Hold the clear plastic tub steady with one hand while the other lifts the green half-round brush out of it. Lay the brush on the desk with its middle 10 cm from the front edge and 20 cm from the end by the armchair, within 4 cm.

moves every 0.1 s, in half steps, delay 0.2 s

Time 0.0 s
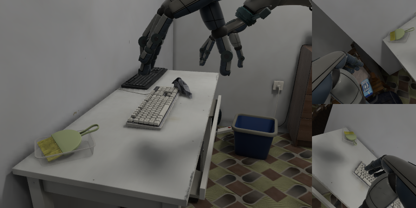C521 R549546454500600500401500514093t515490622i521603619m504605623r487605619l472601598e648504496 L510523349499600500599501484093t515510622i521397619m504395623r487394619l472398598e574542305

hold
Rt507504501i500503499m500501500
Rt534523501i501509496m500510498r500504498
Rt556553489i503523487m500522492r498514493l497504497
Rt553579469i505530479m500531485r497523486l494509493
Rt517588454i504527478m501530481r496529478l491515487
Rt487569460m501520485r497521483l491515485
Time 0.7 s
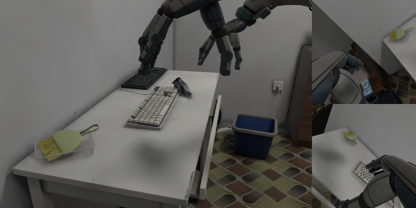C521 R549546454500600500401500514083t560521620i523619612m504620619r487614616l470604597e648504496 L510523349499600500599501484093t515510622i521397619m504395623r487394619l472398598e574542305

Rt479537478m500511490
Rt486514492m500506495r499506493
Rt493504499m500503497r499503496l499502497
Rt497501500m500503497 Lm500501500
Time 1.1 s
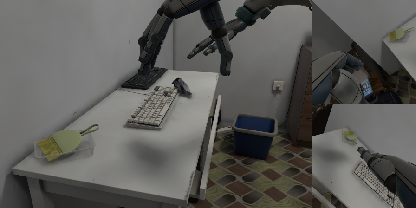C521 R549546454500600500401500514027t562601575i526640593m504645601r483639596l461620582e648504496 L510523349499600500599501484093t515510622i521397619m504395623r487394619l472398598e574542305

Rt499500500 Li498500500m500515501r500508502l500502501
Rt498501500 Li496500500m500539494r500536501l501519507
Rm500501499 Li495500500m501558477r501558485l504543503
Lm502552466r503562465l508561482
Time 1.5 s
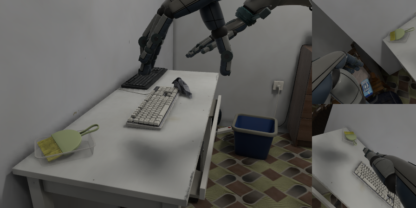C521 R549546454500600500401500514026t557603575i526640593m504649598r482641593l460621580e648504496 L510523349499600500599501484093t515510622i520397619m504403624r487399621l472400599e574542305

Lm502531470r504540461l509550468
Rt501500500 Li499500500r503517471l507528470
Lm501503493l503507486
Lt500499500i500501500m500501497r500502494l502502494
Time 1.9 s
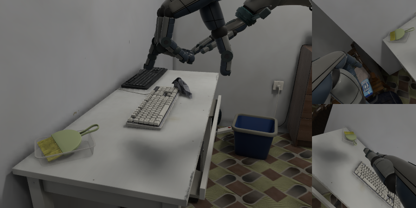C521 R549546454500600500401500514026t556604574i526640593m504650597r482641593l460621580e648504496 L510523349499600500599501484067t515510622i516397619m506460594r490464593l479459589e574542305

R483510492500500503500t497501500 L489508517499504501500t500488500i499511503r500501497l501500497
R458526481499498507500 L472520545499508504500
R435540470498498511500 L459530568497512506500t500489500
R424546465498496514500t501500500 L452536578496516507500t500488500i500510502
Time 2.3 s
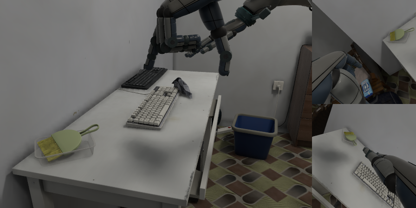C521 R546547452498600500401498514026t556604574i526640593m504650597r482641593l460621580e645504495 L509524352498600500598502482056t515504622i515402620m506463587r491469579l481468572e573541306

R422548464498496514500t501499500 L451538583498518509500t500489500i500511502
R421548462498498514500 L451538583499516510500t500490500i500512501
R421548462498498517500t501500500 L451538583499516510500t500493500i500512501
R419550461498496517500t499501500 L450538584498518509500t500495500i500504500
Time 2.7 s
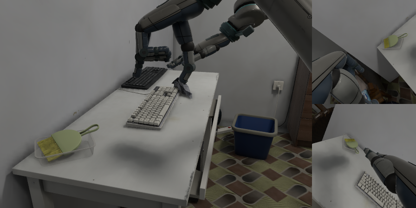C521 R529557445489599498401489512026t557603574i526640593m504650597r482641593l460621580e631507490 L498531369493600498595506471036t515490622i515415623m506463587r491469578l481467571e568539311

R421548462498496517500t499501500 L451536583498516509500t500496500i500503500e469496537
R421548462498496517500 L451538583498516511500t500495500i500498500
R419548461498496517500 L451538583498518511500t500500499
R419550461498498517500t501499500 L451536583498518509500t500499500i500499500
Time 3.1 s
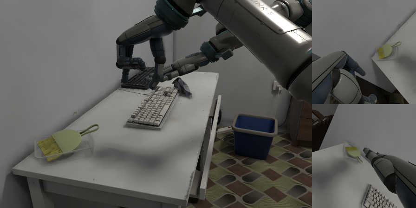C521 R513567437479598497403479510026t556604574i526640593m504650597r482641593l460621580e620511484 L489539386488599496591510460026t515484622i515422623m506463587r491469578l481467571e563537317

R418550462496498516500 L450536584498516509500t500499500i500499500
R418548462496496516500t499500500 L450538584499516510500
R421550462498496517500 L450538584499516510500t500498500e467508559
R422552464498496520500 L450536581499516510500e467512565
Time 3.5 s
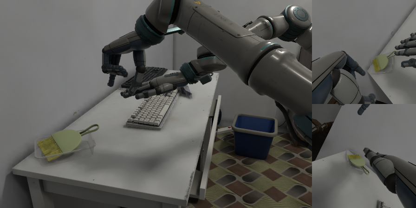C521 R493579428468594494405468507026t557603574i526640593m504650597r482641593l460621580e603525472 L476548407480598496584515447025t515482622i515421623m506463587r491469578l481467571e555535332

R428560466498496520500 L450538584498518511500e470512571
R439568471499498513500 L450538584496518510500t500494499i500502500m500501499r500500499l501500499e473514576
R457572479499500507500 L450538584498518511500t501480495i501517499m500502496r500501496l502501497
R477570490 L451540580498520511500t500501500i500499500m500500501r500500499l501500500
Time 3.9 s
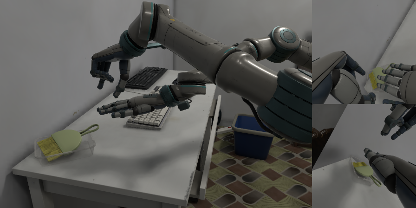C521 R476591420457590492410458505026t555604574i526640593m504650597r482641593l460621580e593542461 L465556425473596497575519436024t515481622i515420623m506463587r491469578l481467571e548538348

R491562498e493548490 L455548575498518511500t500505501i500499500m500499501r500500501
R496548502e493542499 L459558568499512507500i499495500m500499502
R499530501 L471566547499506504500t500505501
R500512500 L484570523
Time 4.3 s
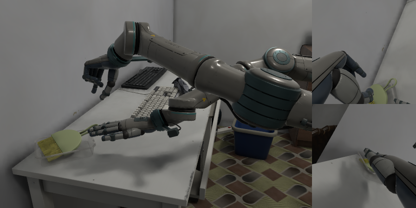C521 R472604418456589492410456505026t555604574i526640593m504650597r482641593l460621580e591551457 L456565441467594498565521427016t515475621i516424623m506464586r491469577l482468570e546542362

R501502499 L495562506t500501500
L499548501
L500532500
L500514500
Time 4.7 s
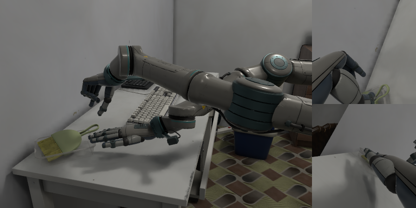C521 R472609418455589492411456505026t555604574i526640593m504650597r482641593l460621580e591554458 L452581447466594498563522425020t515480622i515425623m506463587r491469579l482468571e545549369

hold
hold
R499508499 L496512499501502501500
R496518499 L490526496
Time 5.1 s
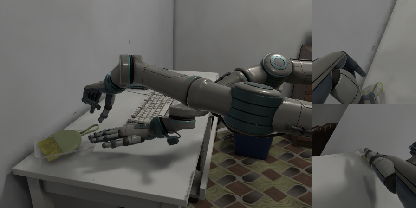C521 R472608418455589492411456506026t555604574i526640593m504650597r482641593l460621580e591554458 L452584448465594499563522425020t515480622i515425623m506463587r491469579l482468571e544549369

R496520499 L487536496501502501500e497526500
R497516500 L487536499
R499512501 L489532498501500501500
R500510500 L492524500
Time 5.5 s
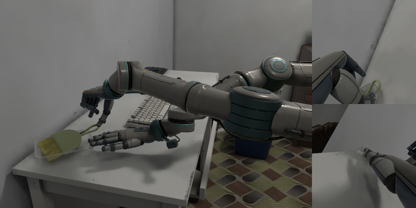C521 R471612418455589492411456505026t555604574i526640593m504650597r482641593l460621580e591557456 L450589447465593500561523425020t515480622i515425623m506463587r491469579l482468571e544554369

L493520499
R500502500500498500500 L493514499
R500502500
R500502500500500500500
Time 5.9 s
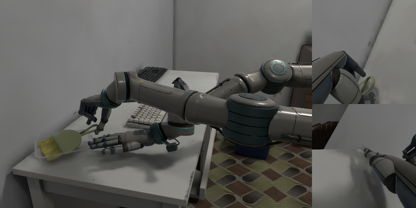C521 R471613418455589492411455505026t555604574i526640593m504650597r482642592l460621580e590558456 L448594447464593501561524425020t515480622i515425623m506463587r491469579l482468571e544556371

Rr501499502
hold
Rr501498502 Lt500495500i500508500
Rr500498503 L500502500
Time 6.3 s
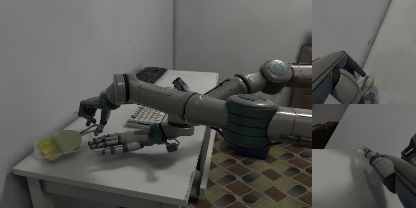C521 R471613418455589492411455505026t555604574i526640593m504650597r482643591l460621580e590558456 L448595447464593501561524425020t515480622i515425623m506463587r491469579l482468571e544556371

Lt500495500i500508500
R500502500 L500502500t500496500i501507499
Rr500497503 Lt500496500
Rr500497504 Lt500496500
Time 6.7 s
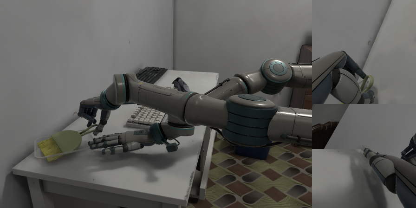C521 R471613418455589492411455505026t555604574i526640593m504650597r483642592l460621580e590558456 L448595447464593501561524425012t515475622i515433623m506464587r491469579l482468571e544556371

Rr500497503 Lt500495500i500499500
Rr500498502 Lt500492497i500504499r500500499l501500499
Rr500497503 Lt502480492i503518495m500502496r500501496l501501497
Rr500496504 Lt502478491i504523493l502501496
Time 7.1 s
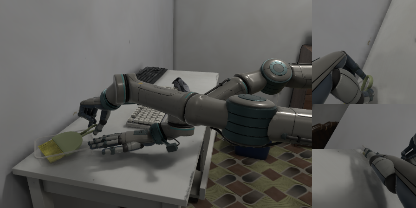C521 R471613418455589492411455505026t555604574i526640593m504650597r483642592l460621580e590558456 L448595447464593501561524425007t515472622i516436622m506464587r491469579l482468571e544556371

Rr500497503 Li504524492m500502496r500501496l502501496
Rr500498502 Lt502478492i503524492m500502496r500501496l502500496
Lt502475489i503526490m501502496r500501496l501501496
L499498501t503473488i505527490m501501496r500501496l501501496
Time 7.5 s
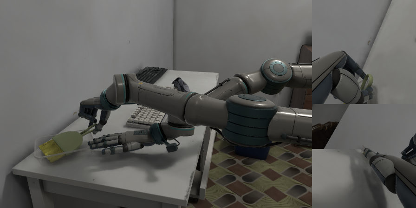C521 R471613418455589492411455505026t555604574i526640593m504650597r482641592l460621580e590558456 L448595447464593501561524425003t516469621i516437622m506466583r492470575l483469566e544556371

L499490501t503472487i505528489m500501496r500501496l501501496
Rr500497503 L500474500t504470486i504531487m500501496r500501496l501500496
L500460500i505532487m500501496r500501496
Rr500497503 L500446500t505469485i506532486m500501496r500501496l500500498
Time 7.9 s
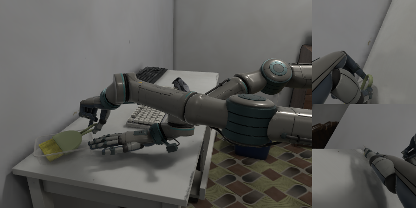C521 R471614418455589492411455505026t555604574i526640593m504650596r482641592l460621580e590558456 L447594447464593501561524425001t515469621i516438622m507467578r492471570l484470561e544555371

Rr500499501 L500438500t504468484i506533486m500501496r500500496l500499498
L500444500t504467483m500500497r500500496
Rr500500501 L500456500t504466483i506534485m500500497
L500476500t504466482i506535484m500499498r500500497
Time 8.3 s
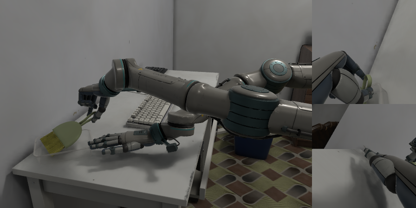C521 R471614418455589492411455505026t555604574i526640593m504650596r482640594l460621580e590558456 L448582447464593501561524425001t516469621i516438622m507468573r492472566l483469557e545550373

Li507536483m500499498
Lt505465481
Lt506464481i507537482
Rm500499501 Lt506463480
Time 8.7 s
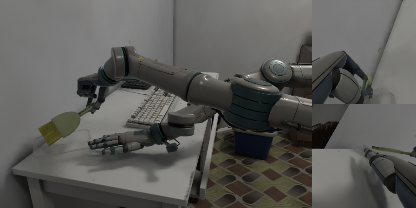C521 R471614418455589492411455505026t555604574i526640593m504650596r482641594l460621580e590558456 L448577447464593501561524425001t515469621i516438622m507468570r492472565l483469557e545549373

Lt506462479i508539481
R500498500r501500500 Lt505462478i508539480
R500492500m500499501
R501486499r501500499
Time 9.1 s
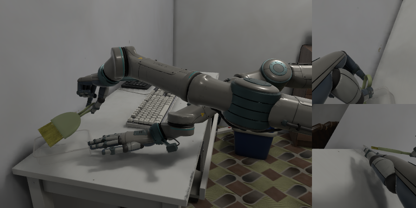C521 R471614418455589492411455505026t555604574i526640593m504650596r482640594l460621580e590558456 L448577447464593501561524425001t516469622i516438622m507467570r492472565l483469556e545549373

R501482501r500501499
R509476517
R521468536
R535472559
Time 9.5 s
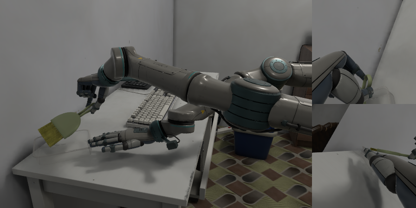C521 R471610418455589492411455505026t555604574i526640593m504649597r483641593l460621580e591554459 L448577447464593501561524425001t516469621i516438622m507467570r492472565l483469556e545549373

R546484577r499501499
R552494586e532462595 L508500500
R553496587e539472593 L520504499497500500500e495502471
R553494587e545476587 L532508497493500502500e497496459
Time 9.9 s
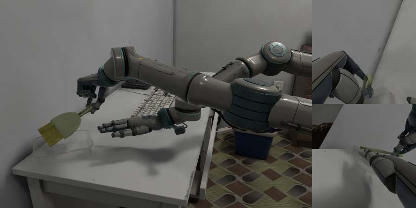C521 R480605432454589492411455505026t555604574i526640593m504649597r482642593l460621580e596543476 L448577447464593501561524425001t516469621i516438622m507467570r492472565l483469556e545548372

R553494587e549478580 L544512497493498502500
R553496587e551484574 L555512496490498502500
R553496587e555486570 L562516495490498502500
R553496587e559490565 L564518496490498502500
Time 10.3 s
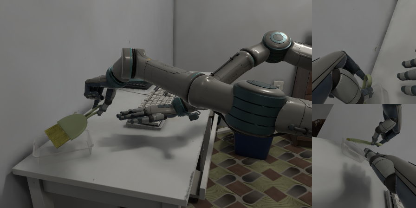C521 R490604449454589492411455505026t555604574i526640593m504649597r482642592l460621580e604540491 L454579446463593497561522424001t516469621i516438622m507467570r492472565l483469556e545547365

R552496583e560492558 L564516496489498500500
R547496579e559492548 L564516496487500502500
R541496570e553496540 L564516496487500502500
R535496559e545496531 L565516494487498502500
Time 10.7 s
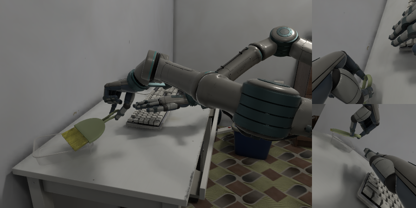C521 R503602469454589492411455505026t555604574i526640593m504649597r482642592l460621580e620537508 L470583445461591489562517424001t516469621i516438622m507467570r492472565l483469556e546543354

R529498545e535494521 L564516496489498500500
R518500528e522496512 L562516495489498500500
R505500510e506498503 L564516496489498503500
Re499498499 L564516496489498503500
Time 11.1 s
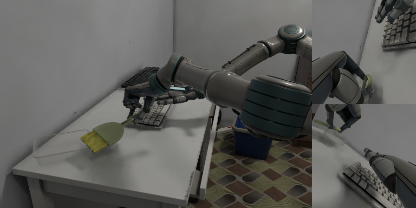C521 R510601480454589491411455505026t555604574i526640593m504649597r482642592l460621580e628537513 L482586443459589481562512423001t516469621i516438622m507467570r492472565l483469556e547541351

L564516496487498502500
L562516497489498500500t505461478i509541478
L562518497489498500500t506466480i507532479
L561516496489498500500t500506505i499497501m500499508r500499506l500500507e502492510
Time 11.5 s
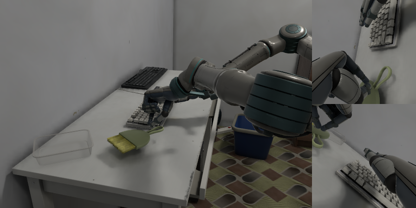C521 R510601481455589491411455505026t555604574i526640593m504649597r482642592l460621580e628537513 L498590442457586473563507423000t515458617i518450619m507467570r492472565l483469556e548537350

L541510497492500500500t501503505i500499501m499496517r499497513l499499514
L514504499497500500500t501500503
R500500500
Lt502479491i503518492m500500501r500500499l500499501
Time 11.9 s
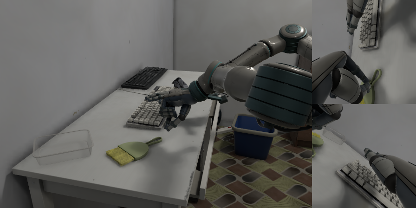C521 R510601481455589491411455505026t555604574i526640593m504649597r482642592l460621580e628537513 L509593441456584467564503423000t515461622i517447620m506466580r492470574l482469565e548536351

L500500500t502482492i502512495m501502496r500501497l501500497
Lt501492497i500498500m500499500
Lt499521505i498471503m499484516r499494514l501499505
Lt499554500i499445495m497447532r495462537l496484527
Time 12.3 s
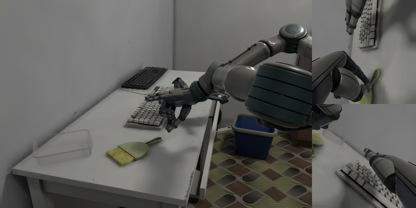C521 R510601481455589491411455505026t555604574i526640593m504649597r482642592l460621580e628537513 L509593441457584467564503423000t515458622i518449620m506464584r491469576l482468568e548536351

Lt499573488i504426478m498421524r494420534l488447535
Lt500560480i502446477m499421503r495409510l487415508
Lt498534481i504473483m500449489r500436492l489423485
Lt500513489i502493493m500480491r503472488l495456476
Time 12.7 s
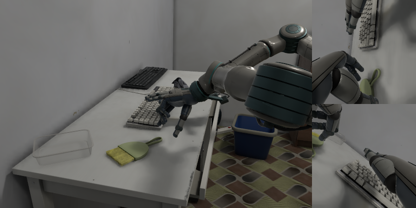C521 R510601481455589491411455505026t555604574i526640593m504649597r482642592l460621580e628537513 L509593441457584467564503423093t515515620i518385611m504404615r486418616l476439601e548536351

Lm500493496r502488492l500488489
Ll500496494
L496500499501500499500t501495503i500508507m500504505r500504505l503504505
L480496492507500493500t500491508i500513511m500511510r500512510l503510511
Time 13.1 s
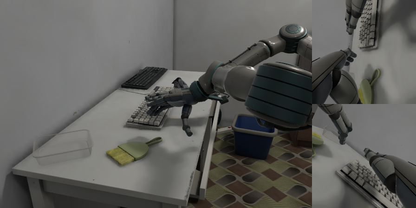C521 R510601481455589491411455505026t555604574i526640593m504649597r482642592l460621580e628537513 L509593441457584467564503423093t514537606i521370600m504370604r488372603l468378580e548536351

L461492483515500484500t500488509i500513510m500512510r500513511l503510511
L450490478519500477500t500488508i500513509m500513509r500513509l502510509
L441488476520500472500t500494504i500505504m500505504r500506504l501505504
L438486476522500474500i500504503m500505504r500505503l500503503
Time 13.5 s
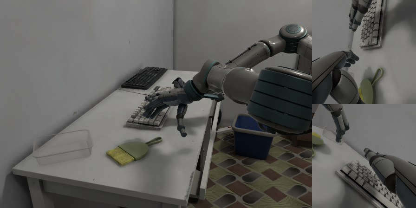C521 R510601482455589491411455505026t555604574i526640593m504649597r482642592l460621580e628537513 L503592439464589473564503423093t515527613i521382610m504380613r487380611l471387590e549539345

L441490476522500474500i500502502m500503502
L444492475522500474500t500499499m500503502e497526486
L450492481520498475500t500498500e495528493
L457496482517498478500t500496501e494522500
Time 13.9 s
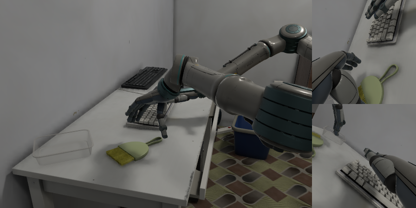C521 R510601482455589491411455505026t555604574i526640593m504649597r482642592l460621580e628537513 L492590435482597486564501424093t515522617i521387614m504385618r488386614l472391593e549542341

L467500486513500482500t500498501i500502500m500501500
L477512490508500491500i501500500
L486524495t500499501
L491518498i500499500m500499500
